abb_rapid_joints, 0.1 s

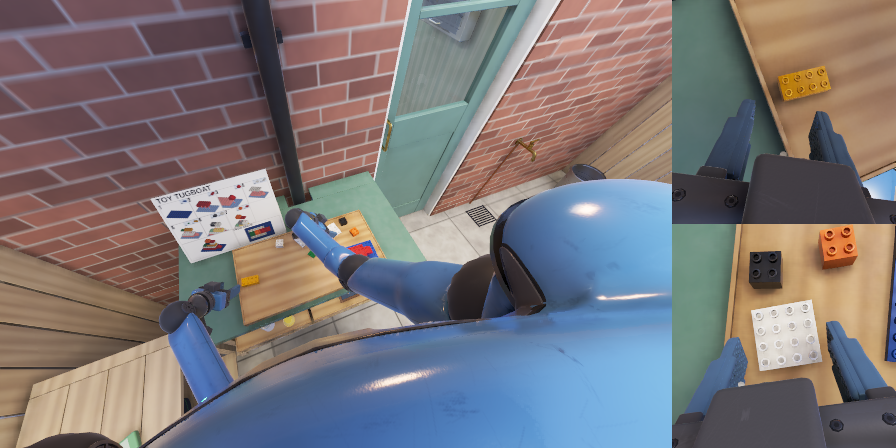R joints -19 27 52 -36 -85 100, 587 -183 67, 13 -57 -81, -97 -23 0, 72. L joints 18 -13 114 26 -76 -49, 449 235 124, 50 -29 -82, -50 -87 0, 50. Torso joints 845. Base. Camera 95 -25 898, 51 -20 -84, -37 -93 0
T_ROB_R: MoveAbsJ [-18.6,27.2,52.0,-36.1,-84.5,100.5], vmax, fine, tool0;
T_ROB_R: g_MoveTo 71.6;
T_ROB_L: MoveAbsJ [17.8,-13.4,113.6,25.8,-76.4,-48.7], vmax, fine, tool0;
T_ROB_L: g_MoveTo 49.6;
Set_torso [845.0];
Set_base [0.0,0.0,0.0];

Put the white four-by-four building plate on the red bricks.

T_ROB_R: MoveAbsJ [-16.8,28.3,46.5,-36.6,-79.8,101.7], vmax, fine, tool0;
T_ROB_L: MoveAbsJ [17.8,-13.3,113.5,25.9,-76.4,-48.7], vmax, fine, tool0;
Set_base [0.1,-0.1,0.0];
